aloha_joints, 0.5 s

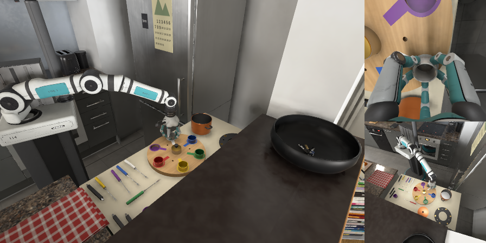R joints -75 76 40 0 64 -66, 252 711 45, 0 0 -100, -77 63 0, 47, tips 0 -31 146, 28 -9 146, 18 25 146, -19 25 146, -30 -10 146. Torso joints 722. Base. Camera 1165 297 809, -73 40 -55, 47 88 0
[-1.308, 1.322, 0.696, -0.004, 1.122, -1.144, 0.29, 0.000, -0.031, 0.146, 0.028, -0.009, 0.146, 0.018, 0.025, 0.146, -0.019, 0.025, 0.146, -0.030, -0.010, 0.146, 0.722, 0.000, 0.000, 0.000]

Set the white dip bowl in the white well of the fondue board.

[-1.308, 1.319, 0.702, -0.004, 1.120, -1.145, 0.36, 0.000, -0.037, 0.146, 0.035, -0.012, 0.146, 0.023, 0.031, 0.147, -0.023, 0.030, 0.146, -0.036, -0.012, 0.146, 0.722, 0.000, 0.000, 0.000]
